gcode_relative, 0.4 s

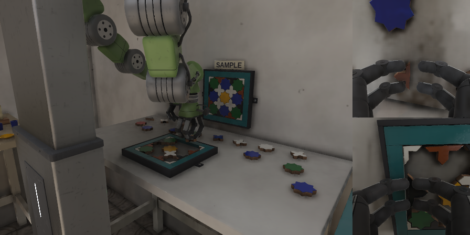R 362 -33 48, 0 0 -100, -100 0 0, 3, tips 18 -10 130, 18 9 130, -18 9 130, -18 -10 131. L 570 219 30, 0 0 -100, -23 97 0, 17, tips 18 16 131, 18 -16 130, -18 -16 131, -18 16 131. Base. Camera -309 -590 362, 70 66 -25, 68 -73 -1

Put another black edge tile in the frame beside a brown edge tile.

T1 G91 G1 X1.9 Y0.0 Z-0.8 A0.0 B0.0 C0.0 S0.0
T2 G91 G1 X1.8 Y0.0 Z-1.2 A0.0 B0.2 C0.0 S16.6
M100 (base) 0.4 0.0 0.0
